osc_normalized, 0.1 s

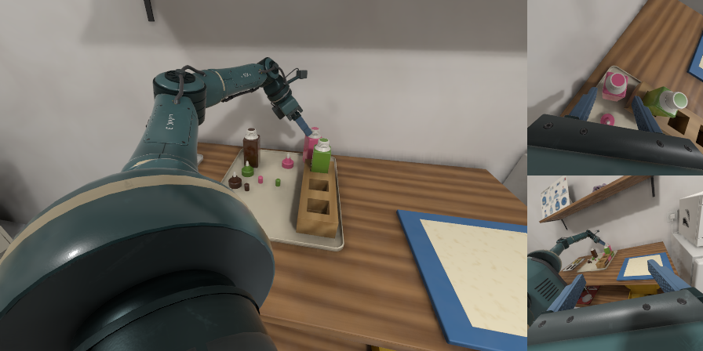R 337 -280 289, 36 93 -7, 93 -37 -7, 110. L 521 635 141, 58 -20 -79, -33 -94 0, 62. Base. Head 61 34. Camera 72 78 427, 40 73 -56, 88 -48 0

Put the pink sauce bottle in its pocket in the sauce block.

[0.000, 0.000, 0.000, 0.000, 0.000, 0.000, -1.00, 0.053, -0.012, -0.078, 0.000, 0.003, -0.013, -0.13, 0.000, 0.000, 0.000, 0.000, 0.000]
